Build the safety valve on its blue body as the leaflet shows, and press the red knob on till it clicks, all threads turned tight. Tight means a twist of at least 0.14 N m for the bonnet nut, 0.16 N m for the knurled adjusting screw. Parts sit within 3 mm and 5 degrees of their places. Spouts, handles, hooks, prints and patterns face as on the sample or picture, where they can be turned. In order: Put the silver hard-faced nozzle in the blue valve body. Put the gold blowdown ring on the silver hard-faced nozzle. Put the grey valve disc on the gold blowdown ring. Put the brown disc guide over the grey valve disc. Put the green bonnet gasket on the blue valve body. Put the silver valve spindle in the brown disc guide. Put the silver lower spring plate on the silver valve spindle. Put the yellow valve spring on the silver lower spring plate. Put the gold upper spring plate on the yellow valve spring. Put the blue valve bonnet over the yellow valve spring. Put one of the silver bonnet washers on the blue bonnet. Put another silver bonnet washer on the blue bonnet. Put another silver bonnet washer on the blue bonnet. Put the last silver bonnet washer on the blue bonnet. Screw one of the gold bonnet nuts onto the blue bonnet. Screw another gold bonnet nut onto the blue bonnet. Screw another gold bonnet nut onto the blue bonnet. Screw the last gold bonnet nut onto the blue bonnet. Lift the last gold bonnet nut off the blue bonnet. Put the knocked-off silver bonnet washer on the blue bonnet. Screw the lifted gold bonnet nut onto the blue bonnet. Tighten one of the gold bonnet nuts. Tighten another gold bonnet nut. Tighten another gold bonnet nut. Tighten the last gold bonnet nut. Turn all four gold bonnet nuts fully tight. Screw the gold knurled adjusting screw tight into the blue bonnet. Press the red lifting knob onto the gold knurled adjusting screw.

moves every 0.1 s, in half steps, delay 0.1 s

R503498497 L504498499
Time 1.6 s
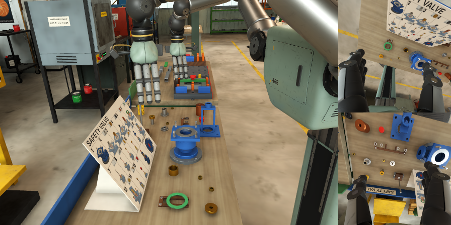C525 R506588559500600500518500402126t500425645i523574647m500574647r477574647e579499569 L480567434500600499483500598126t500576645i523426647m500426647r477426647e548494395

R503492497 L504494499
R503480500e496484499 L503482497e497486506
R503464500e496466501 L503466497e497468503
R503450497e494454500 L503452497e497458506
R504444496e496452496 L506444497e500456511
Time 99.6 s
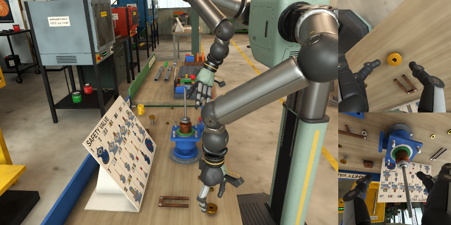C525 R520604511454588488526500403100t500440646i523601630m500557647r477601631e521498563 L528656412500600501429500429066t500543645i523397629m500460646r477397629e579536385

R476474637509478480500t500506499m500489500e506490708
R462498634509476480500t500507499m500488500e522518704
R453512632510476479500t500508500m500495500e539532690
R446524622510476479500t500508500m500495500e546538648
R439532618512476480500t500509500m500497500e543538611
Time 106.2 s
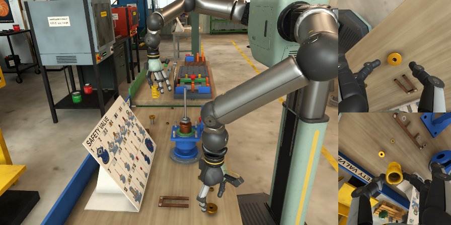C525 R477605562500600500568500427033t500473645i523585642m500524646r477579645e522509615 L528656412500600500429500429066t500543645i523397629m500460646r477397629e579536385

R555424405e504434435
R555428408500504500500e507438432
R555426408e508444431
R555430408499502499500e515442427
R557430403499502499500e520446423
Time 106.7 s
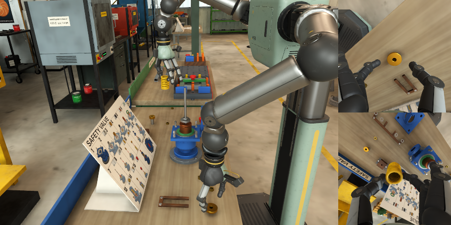C525 R491585535500600501566501425033t500473645i523583643m500524646r477578645e523491598 L528656412500600500429500429066t500543645i523397629m500460646r477397629e579536385

R560434401e518460421
R560442401500502500500e527458416
R557454403e528462414
R551468415e521480424
R539490440e509498446
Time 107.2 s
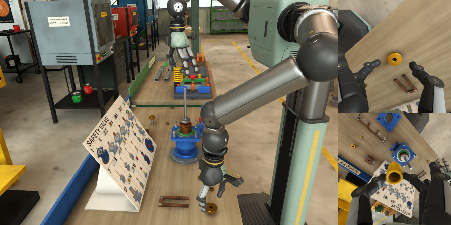C525 R506569508500600501565501424033t500473645i523583643m500524646r477578645e530478576 L528656412500600500429500429066t500543645i523397629m500460646r477397629e579536385

R523508466e501508466
R509510489e496510484
R503502500e497506494
R503498503e500502497
hold
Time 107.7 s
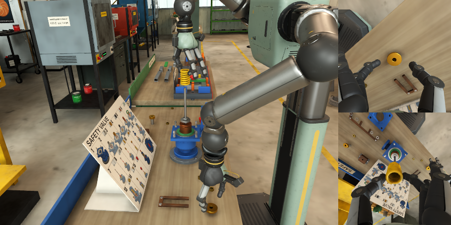C525 R511569498500600501565500424033t500473645i523583643m500524646r477578645e531478568 L528656412500600500429500429066t500543645i523397629m500460646r477397629e579536385

R504498501
R501510499499500499500
R500526497
R500548500
R501566504
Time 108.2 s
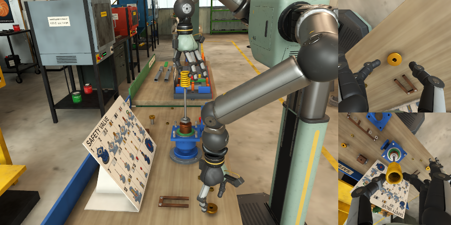C525 R511572497501600500565499424033t500473645i523583643m500524646r477578645e529480568 L528656412500600500429500429066t500543645i523397629m500460646r477397629e579536385

R503580503
R504586501e478548483
R504588501e481550480
R504582501e482550481
R503562503e486540486
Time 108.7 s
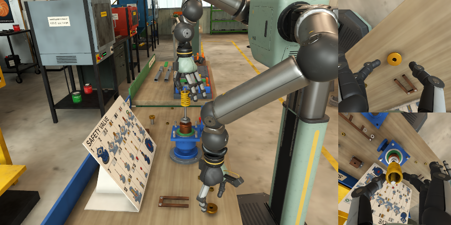C525 R511594497501600500565500424033t500473645i523583643m500524646r477578645e523492564 L528656412500600500429500429066t500543645i523397629m500460646r477397629e579536385

R501540504
R503524503
R503514503
R503510503
R503510503
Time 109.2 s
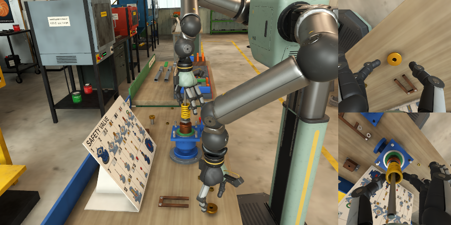C525 R511606497501600500565500424033t500473645i523583643m500524646r477578645e521499563 L528656412500600500429500429066t500543645i523397629m500460646r477397629e579536385

hold
R503504503
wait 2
R503504503i500499501m500482496
Rt500505500i500498501m500491498
Rt500487505i500496501m500509504r500498500
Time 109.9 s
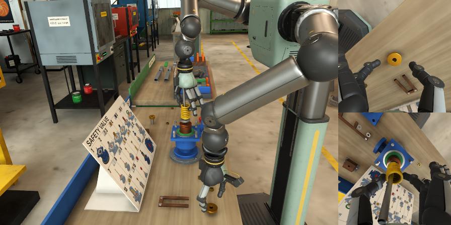C525 R511607497500600500565500424033t500473645i523582644m500524647r477578645e521500562 L528656412500600500429500429066t500543645i523397629m500460646r477397629e579536385

Rt500465505i500495502m500530504r500497501
Rt500457500i500494502m500544500r500497501
Rt500464497m500535499
Rt500479495m500524495
Rt500489496
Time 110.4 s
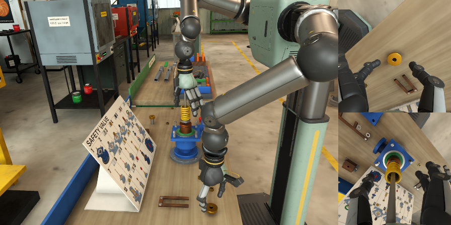C525 R511608498501600500565500424108t500436649i523575646m500562650r477575646e521500562 L528656412500600500429500429066t500543645i523397629m500460646r477397629e579536385

Rt500492497
Rt500495498
hold
hold
R506488509500502500500t500503500i500497500m500498500r500497500 L500514506t500497500m500503500
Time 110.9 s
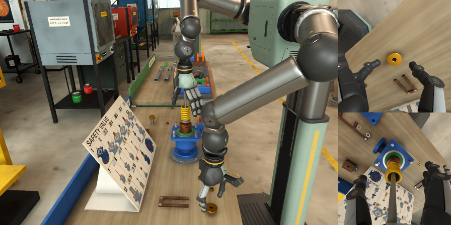C525 R511608498501600500565500424126t500425645i523575646m500574647r477574646e521500562 L528656412500600500429500429066t500543645i523397629m500460646r477397629e579536385

R511478517500504500500t500507500i500493500m500494500r500493500 L497530508t500495500m500505500
R516478529500508500500t500509500i500491500m500491500r500491500 L498536507
R522482540500512500500t500510500i500490500m500490500r500490500 L500528506t500495500m500505500
R529486553500516500500t500510500i500490500m500490500r500490500 L503516503t500495500m500505500
R536490563500520500500t500508500i500489500m500490500r500489500e496490554 Lt500495500m500505500
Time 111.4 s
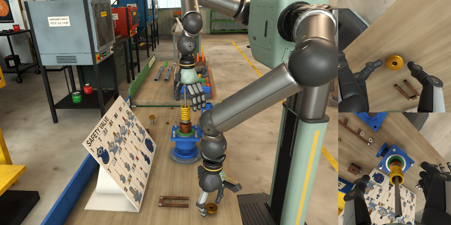C525 R514604503501600500560500420113t500433645i523564647m500564647r477564647e520497569 L527663413500600500429501429057t500539645i523397629m500464646r477397629e576540387

R541498571500526500500t500506500i500489500m500490500r500489500e496494559 Lt500495500m500505500
R543506576500530500500t500506500i500489500m500489500r500488500 Lt500495500m500505500
R544512577500534500500t500506500i500489500m500489500r500488500 Lt500495500m500505500
R543516576500536500500t500507500i500489500m500489500r500488500 Lt500495500m500505500
R543518576500536500500t500508500i500489500m500489500r500490500 Lt500495500m500505500
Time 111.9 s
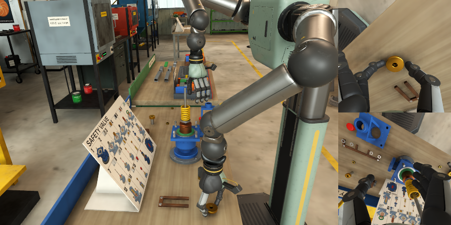C525 R525604521500600500538500407087t500443646i523548647m500548647r477547647e519497586 L528663413500600500429500429043t500532645i523397629m500472646r477397629e576540387

R541520574500536500500t500509500i500495500m500496500r500495500e502512554 Lt500495500m500499500
R544522574500536500500t500510500i500495500m500495500r500496500 Lt500498499i500501501m500503499
R541524571500532500500t500510500 Lt500494498i500504503m500510497r500504503
R537528564501526499500t500499500i500499500m500499500r500499500 Lt500491497i500506505m500517495r500506505
R533530557501520499500t500502499i500497499m500497499r500497499 Lt500490497i500506505m500517495r500506505
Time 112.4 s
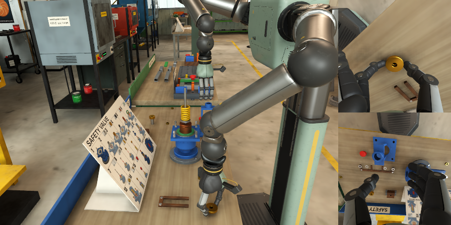C525 R536610541500600499506499400066t500455646i523538647m500539647r477538647e520501602 L528663413500600500429500429038t500529645i523398630m500473646r477398629e576540387

R526530544500514500500i500499500m500499500r500499500 L500494503t500490497i500506505r500506505
R521528536500512500500t500504499m500499500 L501490501i500506505r500506505
R515524524t500505500 L501476501i500507505r500507505
R510520516500504500500t500501500 L500458506i500507504r500507504
R504512507t500505500i500497500m500497500r500498500 L497430517i500506504r500507504
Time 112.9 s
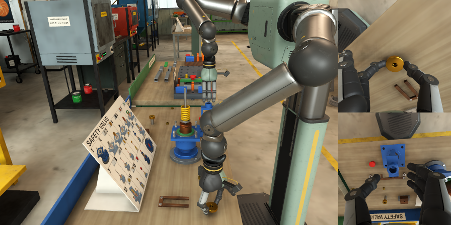C525 R543618551500600500492500400061t500458645i523537647m500537647r477537647e520508609 L528661413500600500429500429036t500528644i523407637m500474646r477407637e577539386

Rt500501500i500501500m500500499r500501500 L495406530i500507504r500507504e506464494
Rt500502500i500499500m500499500r500499500 L491392548500502500500i500507504r500507504e494462500
R503498503t500501500i500501500m500501500r500501500 L488386565i500504502r500507504e484462504
Ri500501500m500501500 L483392578500502500500i500503502r500506503e469466511
L480396583499504499500i500503501e453464520
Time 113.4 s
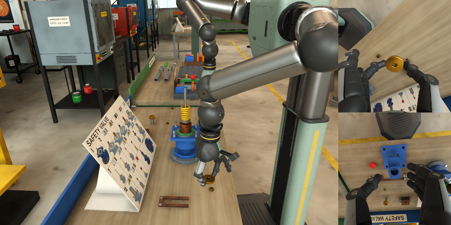C525 R543620552500600500491500400058t500460645i523536647m500536647r477536647e520510610 L526637423500600501429500430036t500528644i523417643m500474646r477418643e579530385

L480402589e442454526
L480404592500504500500e434430541
L480408594i500502501r500501500e433418551
Re500494494 L481412596501504499500e438418557
L480412597e441416565
